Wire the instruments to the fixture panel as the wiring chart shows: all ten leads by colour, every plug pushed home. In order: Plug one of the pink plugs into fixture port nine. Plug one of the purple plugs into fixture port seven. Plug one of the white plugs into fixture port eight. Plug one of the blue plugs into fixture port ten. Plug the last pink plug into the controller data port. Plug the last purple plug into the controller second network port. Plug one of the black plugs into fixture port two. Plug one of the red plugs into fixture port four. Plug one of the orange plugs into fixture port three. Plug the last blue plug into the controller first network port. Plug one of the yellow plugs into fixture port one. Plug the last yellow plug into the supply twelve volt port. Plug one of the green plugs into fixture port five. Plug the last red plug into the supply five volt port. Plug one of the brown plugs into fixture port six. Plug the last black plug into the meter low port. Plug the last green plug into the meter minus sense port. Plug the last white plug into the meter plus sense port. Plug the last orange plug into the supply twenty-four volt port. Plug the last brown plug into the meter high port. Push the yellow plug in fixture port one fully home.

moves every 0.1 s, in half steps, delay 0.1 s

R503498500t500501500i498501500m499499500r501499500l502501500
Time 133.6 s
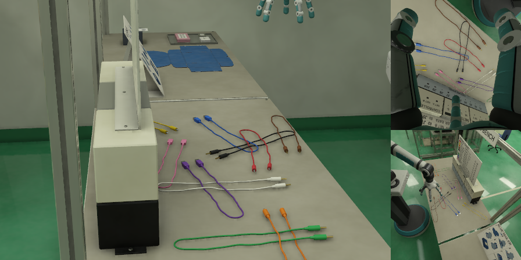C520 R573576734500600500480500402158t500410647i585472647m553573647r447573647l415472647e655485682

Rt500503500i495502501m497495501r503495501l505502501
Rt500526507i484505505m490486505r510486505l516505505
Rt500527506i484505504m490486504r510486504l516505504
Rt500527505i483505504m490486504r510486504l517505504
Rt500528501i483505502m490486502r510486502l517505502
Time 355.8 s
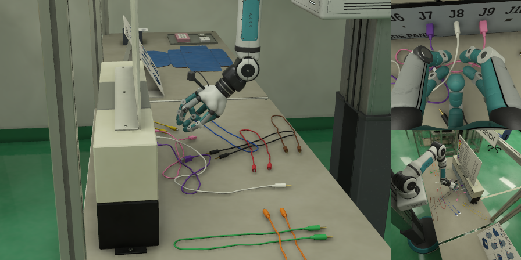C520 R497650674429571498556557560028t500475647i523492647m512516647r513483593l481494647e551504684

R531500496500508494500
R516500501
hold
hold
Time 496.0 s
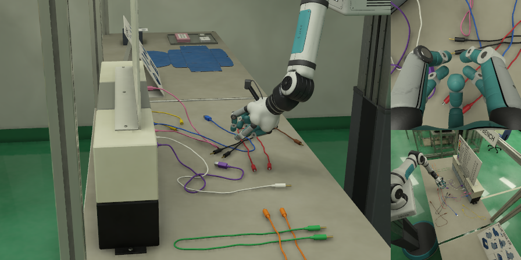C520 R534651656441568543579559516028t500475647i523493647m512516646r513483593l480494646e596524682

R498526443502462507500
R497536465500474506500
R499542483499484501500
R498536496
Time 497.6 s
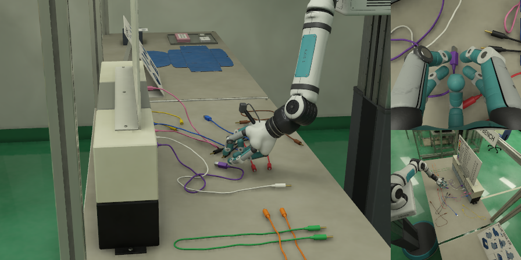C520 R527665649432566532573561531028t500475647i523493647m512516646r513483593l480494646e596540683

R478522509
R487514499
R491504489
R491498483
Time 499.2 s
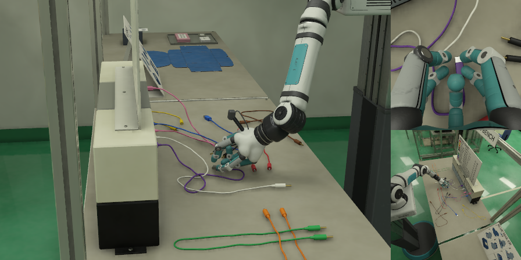C520 R520669645430565528571561535026t500475647i523493647m510514646r513483593l480494646e594550686

R517516511500490500500m500518504
R509520508500496500500m498516503
R502516507m500501500
R502516507m499497500
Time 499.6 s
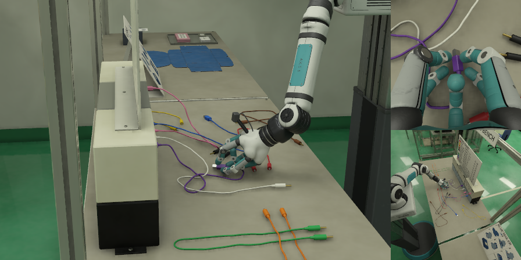C520 R523671645428565525569561538031t500475647i523493647m513521647r513483593l481494646e595549686

R499512507m498495500
Rm495496500
Rm493499501l498503502
Rm492502501l495505503
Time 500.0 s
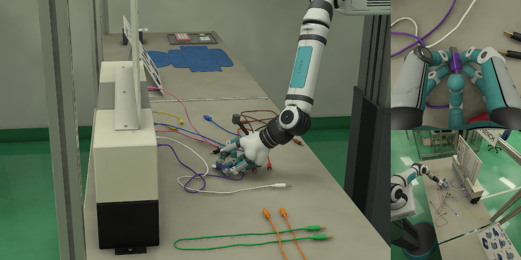C520 R523672646428565525569561538027t500475647i523493647m513513646r513483593l483492645e595550686

Rm492507500l493506503
Rm494511499l491507503
Rm488494495l505507500
Rm488490492l511506495
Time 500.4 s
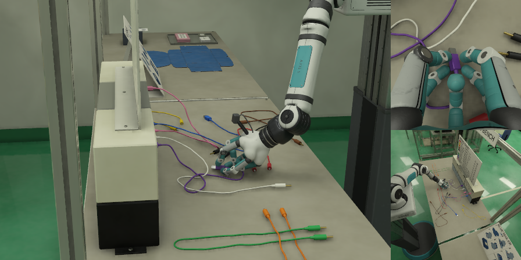C520 R523672646428565524569562538026t500475647i523493647m510514646r513483593l483494646e595550686

Rm489490492
Rm492489491
Rm492489491
Rm493488491
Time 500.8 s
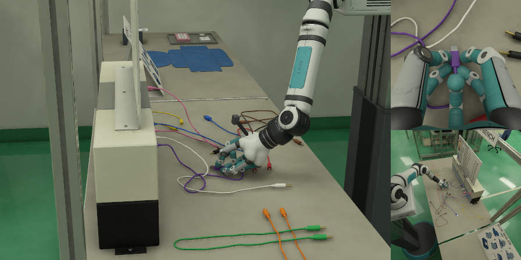C520 R523673646428565525569561538020t500475647i523493647m505507642r513483593l487493645e595550686

Rm492489491
hold
hold
hold
Rm504506500l493500500
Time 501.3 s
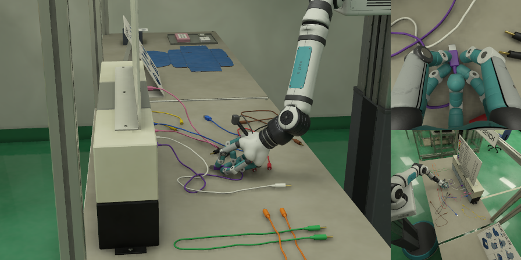C520 R523673646428565525569561538020t500475647i523493647m506506642r513483593l487492645e595550686

hold
Rm504506500l493500500
Rm504506500l492500500
Rm505506500l491499501
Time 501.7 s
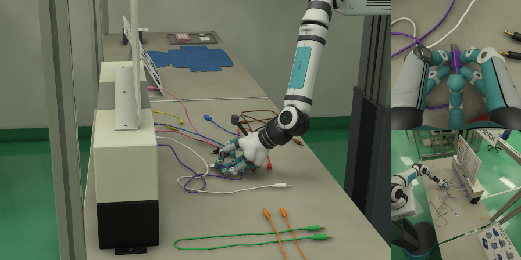C520 R522673646429565525569561538024t500475647i523493647m510511642r513483593l485491643e595551686

Rm504506501l488498504
Rm506508502
Rm506509503l494500504
Rm506509503l498502503
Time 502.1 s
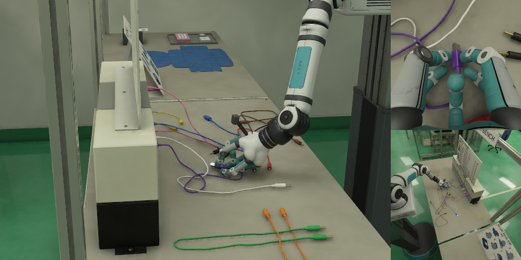C520 R523673646429565525569561538030t500475647i523493647m516517642r513483593l481490644e595550686

Rm503508503l501503502
Rm500506503l503503502
Rm496503503
Rm492500502l499501502
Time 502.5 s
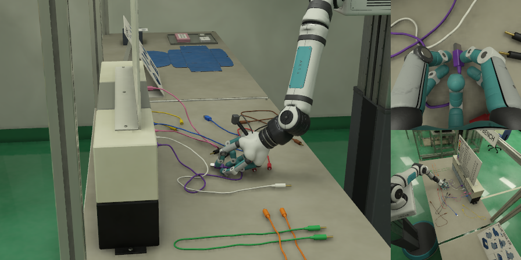C520 R523672646428565525569561538032t500475647i523493647m518519643r513483593l484491646e595550686

R499502507500496500500
R493500505500490500500
R489500503499486499500
R489504503499484499500
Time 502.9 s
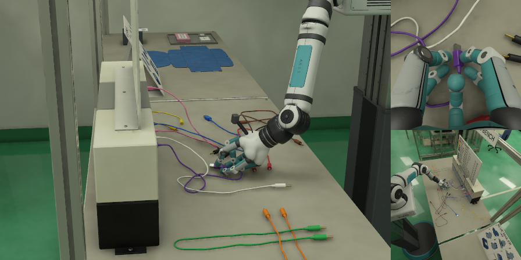C520 R522672646427566520567561542029t500475647i523493647m513516644r513483593l484492646e594548686

R492504506500488500500m502502498l494497499
R496504504500494500500m505505499l494496500
Rm506504499l494496500
Rm506505500l493497501
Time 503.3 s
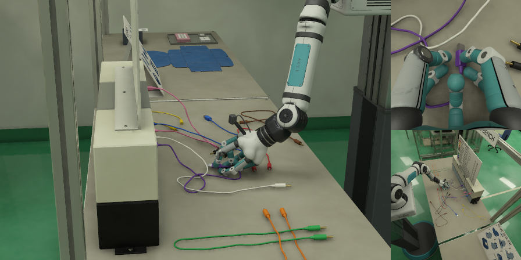C520 R521673646426566517565561546030t500475647i523493647m516517641r513483593l482489644e593547686

Rm503505502l492499502
Rm504506499l493502503
Rm503506498l496506503
Rm502507498l500509502
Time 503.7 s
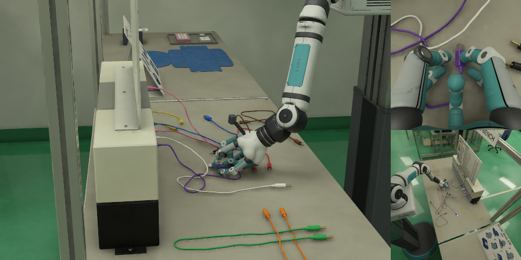C520 R521673646426566516565561546034t500475647i523493647m519521640r513483593l480488644e593547686

R500500503m502504500l502512501
Rm500501501l502513500
R502502507500500500500m500499502l501512500
Rm499498501l499510500
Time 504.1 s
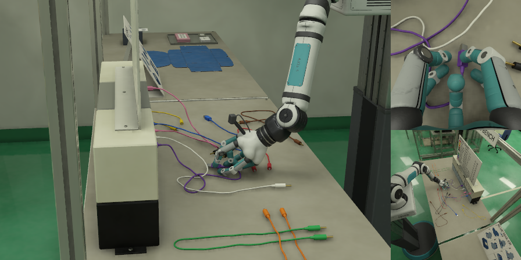C520 R520672645426565516564561546036t500475647i523493647m521525640r513483593l484492646e593546686

Rm499498501l496508500
Rl494506499
Rl491504500
Rl491503500
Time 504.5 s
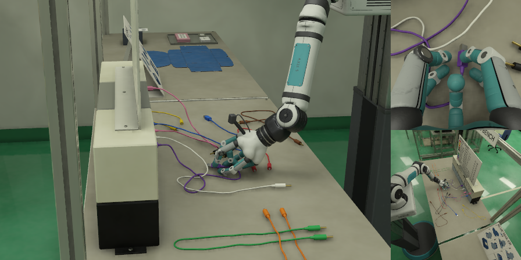C520 R520672646426565516564562546035t500475647i523493647m520523641r513483593l483492645e593546686

Rm501501500l491502501
Rm501502499l491502502
Rm502503499l492502504
R500500503m502504500l497503503
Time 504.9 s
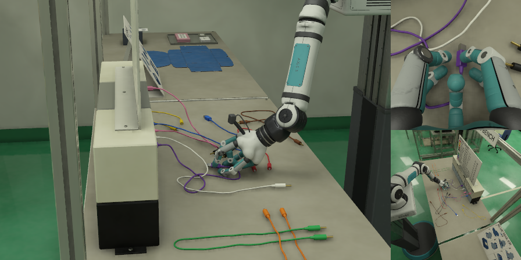C520 R520673646426565516564561546035t500475647i523493647m520523640r513483593l480490643e593546686

R496498504m501502501l501504502
R492500506m499500501l502504501
R490502507l503503501
R493502507m498498501l501501502
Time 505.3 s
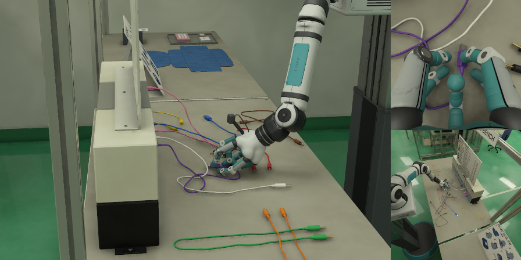C520 R519673646426566516564561546036t500475647i523493647m521524640r513483593l484493644e592546686

Rm498498501l497499503
R499502504m498498501l493496503
Rm498499501l490495503
Rm498502500l491496502
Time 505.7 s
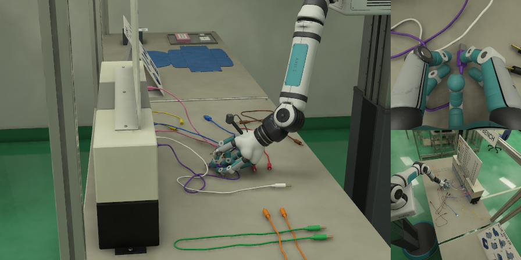C520 R519673647426566516564561546034t500475647i523493647m520521641r513483593l485491645e592547687

Ri493502500m490499501l491499501
Rm487501501l491501501
Ri493502500m487501501l491503501
Ri493503500m487501501l494505502
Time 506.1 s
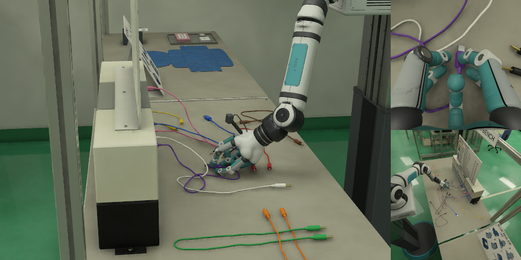C520 R518672647426565517564561546031t500475647i518494647m515519642r513483593l479489645e592547687

Ri494503500m487501500l497507502
Ri494504499m488500500l502508501
hold
hold
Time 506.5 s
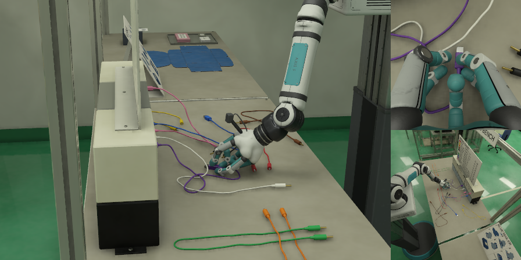C520 R518672646426565516564561546026t500475647i515494649m508515643r513483593l480492646e592547687

hold
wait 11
Ri507498500m504506500l501497499
Rl501495498
Ri507498500m504506499l501494498
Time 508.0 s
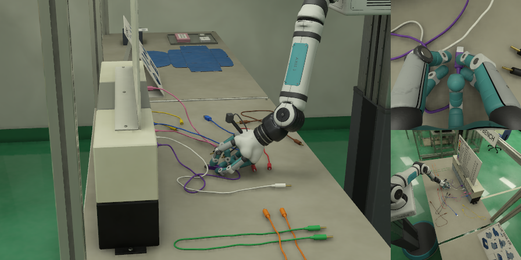C520 R518672646426565516564561546026t500475647i517493648m509515642r513483593l482491645e592547687

Ri507499500m502508499l500498500
Ri507499500m499509499l499502501
Ri509497501m497510499l499503501
Rm497512499
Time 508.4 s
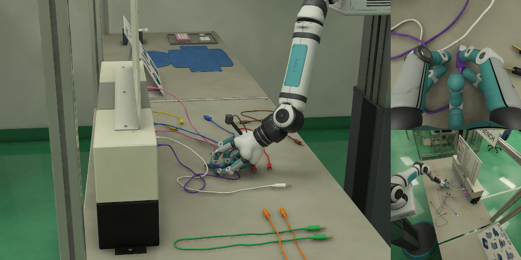C520 R518673646426565516564561546028t500475647i524491648m511516638r513483593l482488645e592547687

Rm498514501l499504501
Ri501499501m500516504l499506501
Rm502516505l499507501
Rm503515505
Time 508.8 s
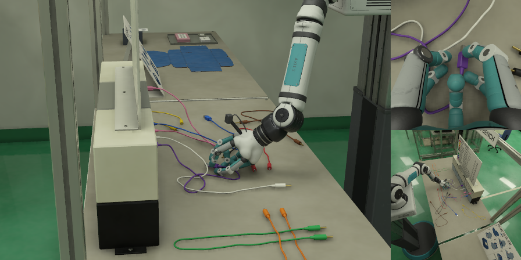C520 R518672646426565516564561546031t500475647i531489650m510522637r513483593l482491646e592547687

Rm505514505
Rm506513505l498503500
R506502508
R503498508
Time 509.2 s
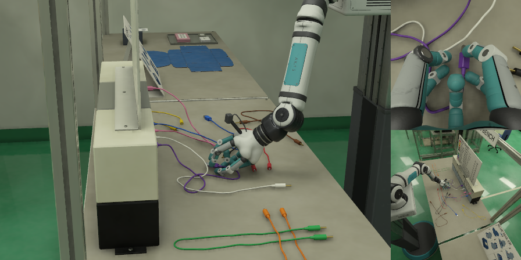C520 R518672646426565516564561546032t500475647i530489650m512523637r513483593l483492646e592546687

R497496509
R490496510m507506504l500494500
R489500512m509505504l501495500
R492504509m510504504
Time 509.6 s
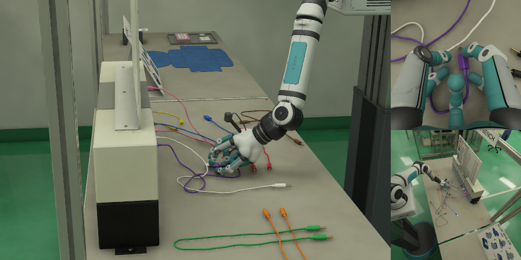C520 R517671647426566516564561546037t500475647i530489650m517529641r513483593l481491646e591546687

Rm507504504
R500502503m503505504l500501500
Rm497507503
Rm492508502
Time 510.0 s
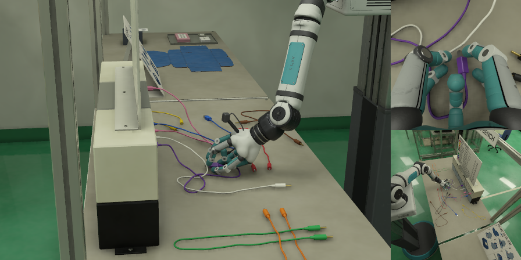C520 R516672647426566516564561546039t500475647i530489650m524528643r513483593l482490646e591546687

Rm492507501
R502502504499496501500m491506500
R506504503497490500500m491506499
R507504501499488499500m491506498
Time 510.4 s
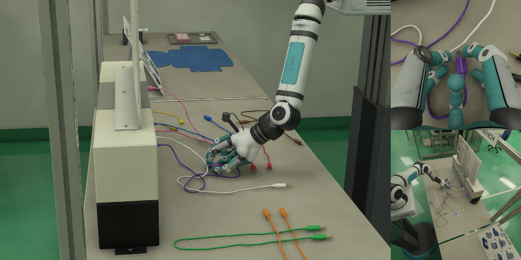C520 R516672648426565516564561547038t500475647i530489650m521528643r513483593l482491646e590546687

R507504501m491506497
hold
R504502501497500500500m492507499
Rm493509502
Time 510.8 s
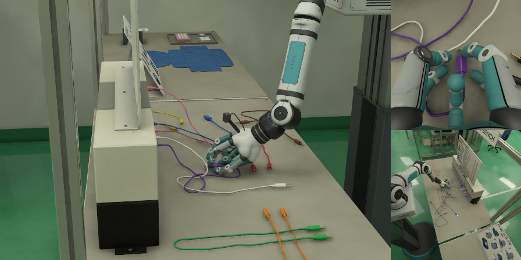C520 R517672648425566512561560551037t500475647i530489650m519527640r513483593l482491646e590544687

hold
Ri492504497m489499501
Ri491504499m490499501
Ri492504500m490499502
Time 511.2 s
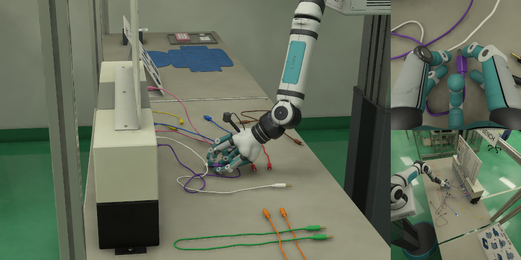C520 R517672648426566512561560551036t500475647i526490649m518525641r513483593l482491646e590544687

Ri492503499m490499501
Ri491504498m490499501
Rm490499501
Rm490498501
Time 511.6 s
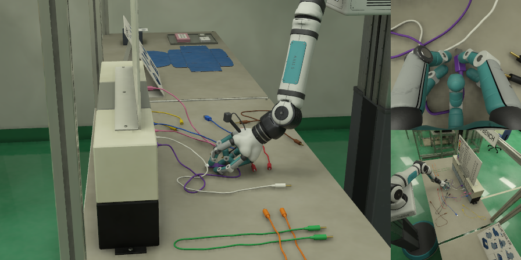C520 R517672648426566512562560551032t500475647i518494648m515521642r513483593l482491646e590544687

Ri494502498m491498501
Ri493503496
Ri493504496m495503502
Ri493504495m500508504
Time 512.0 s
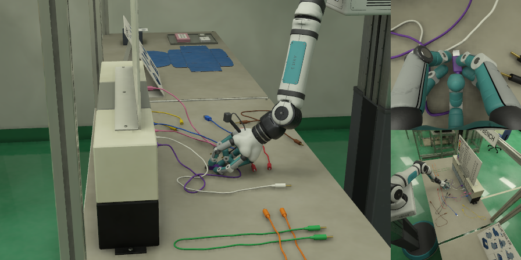C520 R517672648425566512562561550027t500475647i513495647m510515644r513483593l482491646e590544687

Ri494505495m505513505
Ri495504496m507514506
Ri495502497m508514505
R500504503i496500499m506512504l501504501
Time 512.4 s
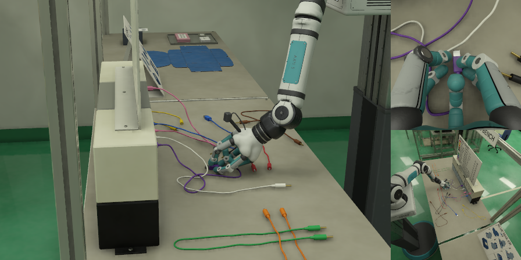C520 R517672647425565512561561550029t500475647i513498646m512518645r513483593l482491646e590544687

Ri496498500m505512503
Ri497496501
Ri497494501m503511502
Ri497494500m501510502l501501500
